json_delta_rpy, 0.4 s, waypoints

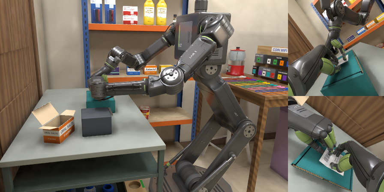R 537 -46 81, 1 7 -100, 100 0 1, 30, tips 17 24 125, 24 70 125, 6 69 125, -10 40 66, -22 39 60. L 536 -1 93, -1 -71 -70, -4 70 -71, 8, tips 14 -29 125, 16 -59 125, 7 -44 72, -10 -41 64, -22 -40 58. Base. Camera 593 1127 372, -24 -94 -26, -97 24 2

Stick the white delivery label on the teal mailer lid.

{"right": {"position": {"x": -1.7, "y": 1.6, "z": -11.3}, "rotation": {"roll": 0.0, "pitch": 0.6, "yaw": 0.1}, "grip": 0.39, "thumb": {"thumb_x": -0.1, "thumb_y": -1.9, "thumb_z": 0.1}, "index": {"index_x": 0.0, "index_y": 0.2, "index_z": 0.0}, "middle": {"middle_x": 0.9, "middle_y": 10.8, "middle_z": 3.8}, "ring": {"ring_x": 0.0, "ring_y": 0.0, "ring_z": 0.1}, "little": {"little_x": 0.1, "little_y": 0.0, "little_z": -0.8}}, "left": {"position": {"x": 1.1, "y": 43.3, "z": 11.0}, "rotation": {"roll": 0.0, "pitch": 0.1, "yaw": 0.1}, "grip": 0.05, "thumb": {"thumb_x": 1.8, "thumb_y": -3.6, "thumb_z": 0.1}, "index": {"index_x": -0.1, "index_y": -0.4, "index_z": 0.0}, "middle": {"middle_x": -0.5, "middle_y": 0.1, "middle_z": 1.8}, "ring": {"ring_x": 0.0, "ring_y": 0.1, "ring_z": 2.3}, "little": {"little_x": 0.3, "little_y": 0.1, "little_z": 0.9}}, "base": {"forward": 0.1, "left": -0.1, "turn_left": 0.0}}
